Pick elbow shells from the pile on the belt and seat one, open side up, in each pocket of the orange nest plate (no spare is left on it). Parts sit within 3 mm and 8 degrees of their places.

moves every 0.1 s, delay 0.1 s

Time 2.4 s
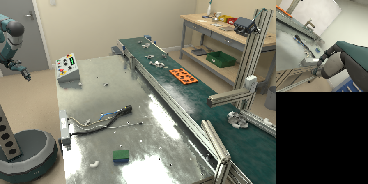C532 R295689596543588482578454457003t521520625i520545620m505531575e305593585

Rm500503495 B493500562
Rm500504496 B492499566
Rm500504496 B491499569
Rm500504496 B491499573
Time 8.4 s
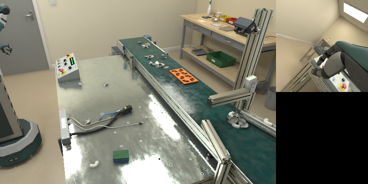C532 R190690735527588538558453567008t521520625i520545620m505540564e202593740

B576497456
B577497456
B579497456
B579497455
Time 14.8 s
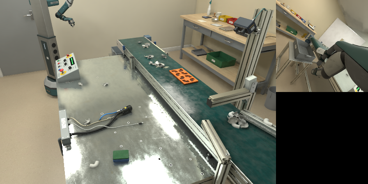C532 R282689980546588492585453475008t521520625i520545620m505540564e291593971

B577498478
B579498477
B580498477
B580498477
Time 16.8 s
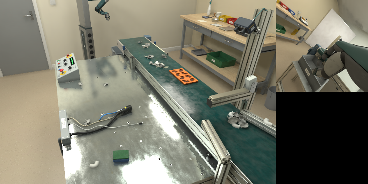C532 R392690999541588477572454449008t521520625i520545620m505540564e398593999

B562499481
B559499482
B556499482
B553499484
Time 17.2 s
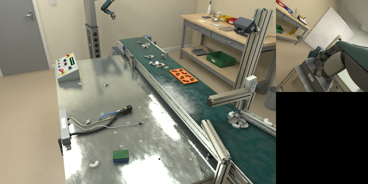C532 R412690999539588475569454445008t521520625i520545620m505540564e418593999

B551499485
B548499486
B544499487
B541499489
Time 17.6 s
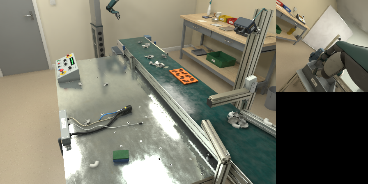C532 R428690999538588473567454442008t521520625i520545620m505540564e434593999

B538499490
B534499491
B530500492
B527500493
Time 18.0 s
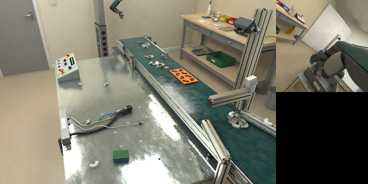C532 R441690999537588472565454440008t521520625i520545620m505540564e447593999

B524500493
B520500494
B516500496
B512500496
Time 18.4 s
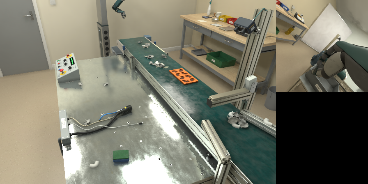C532 R449690999537588471564454439008t521520625i520545620m505540564e455593999

B508500496
B504500497
hold
hold
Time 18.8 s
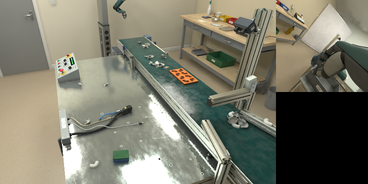C532 R451690999537588471564454438008t521520625i520545620m505540564e458593999

hold
hold
hold
B502500499
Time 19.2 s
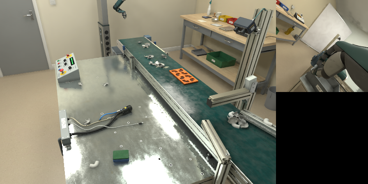C532 R451690999537588471563454438008t521520625i520545620m505540564e458593999

B508500497
B517500494
B527500491
B536500488
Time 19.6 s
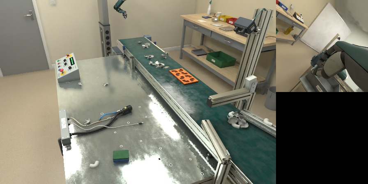C532 R454689999536588471562453437008t521520625i520545620m505540564e460593999

B544500485
B551499481
B557499478
B563499476
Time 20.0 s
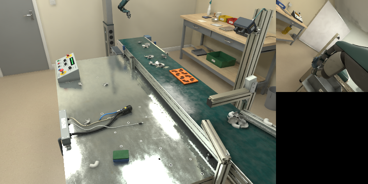C532 R469689999535588469559453434008t521520625i520545620m505540564e474593999

B568499475
B571498472
B573498471
B574498472
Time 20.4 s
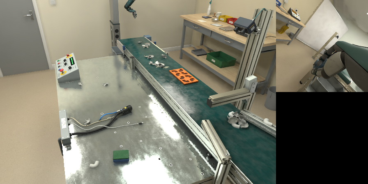C532 R493689999532588466554453430008t521520625i520545620m505540564e495593999

B574498473
B571498473
B568498474
B565499475
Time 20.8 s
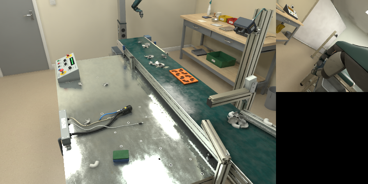C532 R518690999529588464549454426008t521520625i520545620m505540564e519593999

B560499477
B554499479
B546499482
B538499486
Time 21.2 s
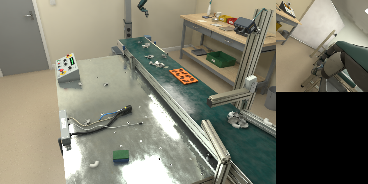C532 R538690999527588462544454423008t521520625i520545620m505540564e539593999

B529500489
B521500493
B512500495
B505500496
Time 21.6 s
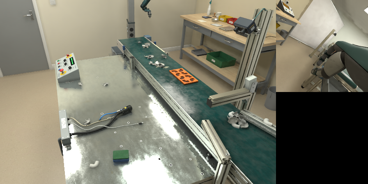C532 R548690999526588461542454422008t521520625i520545620m505540564e550593999

B506500493
B511500486
B519499479
B526499472
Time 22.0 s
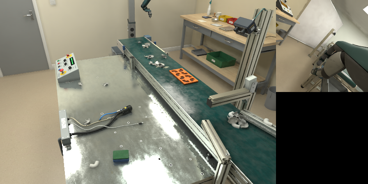C532 R549689999525588461539453421008t521520625i520545620m505540564e552593999

B534499467
B539499462
B545498455
B550498449
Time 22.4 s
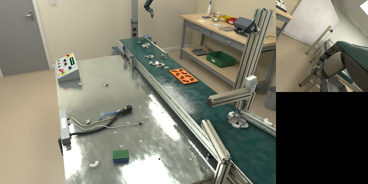C532 R558689999521588458531453417008t521520625i520545620m505540564e558593999

R500500499 B556497444
B560497439
B565496434
B568496431
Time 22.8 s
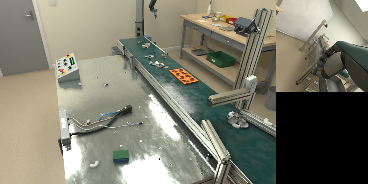C532 R570689999513588455517453413008t521520625i520545620m505540564e567593999

B571495428
B573495425
B575494424
B576494423
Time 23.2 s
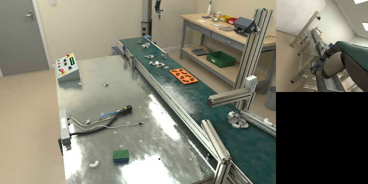C532 R582689999504588453498453412008t521520625i520545620m505540564e577593999

B577494423
B577494424
B576494424
B574494426
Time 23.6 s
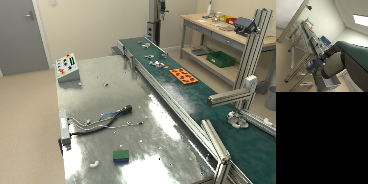C532 R593689999493588454478453414008t521520625i520545620m505540564e585593999

B572495428
B570495431
B567495433
B563495436
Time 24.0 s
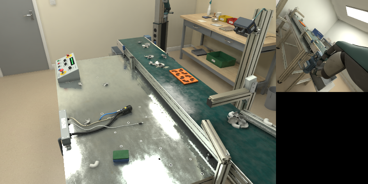C532 R599689999483588456460453421008t521520625i520545620m505540564e589593999

B558496442
B554497448
B548497454
B542498459
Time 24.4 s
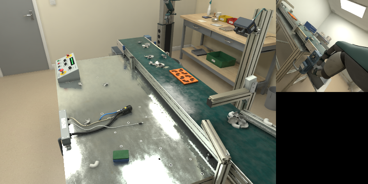C532 R600689999476588460447454429008t521520625i520545620m505540564e590593999

B537498466
B531499473
B524499479
B516499486
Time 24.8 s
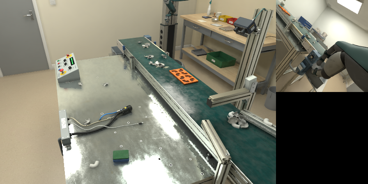C532 R600690999472588463440454435008t521520625i520545620m505540564e588593999

R500500501 B510499492
hold
B504499498
B508499496
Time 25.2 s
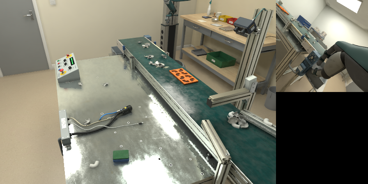C532 R601690999472588463439454436008t521520625i520545620m505540564e589593999

B515499496
B520499498
B526499499
B532500500
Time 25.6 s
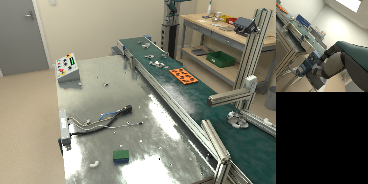C532 R602690999471588464438454437008t521520625i520545620m505540564e590593999

B538500502
B543500501
B547500498
B551500498
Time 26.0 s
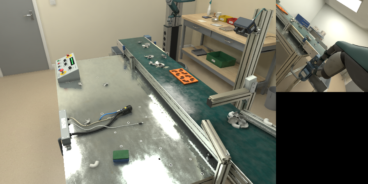C532 R607690992470588464437453438008t521520625i520545620m505540564e594593987

B556500496
B560501495
B564501494
B567501492
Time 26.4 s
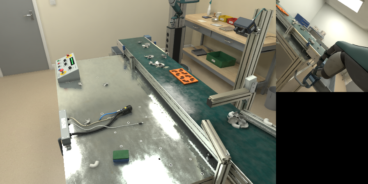C532 R615690971469588465435453440008t521520625i520545620m505540564e601593968

B570501489
B572500488
B574500487
B576500487
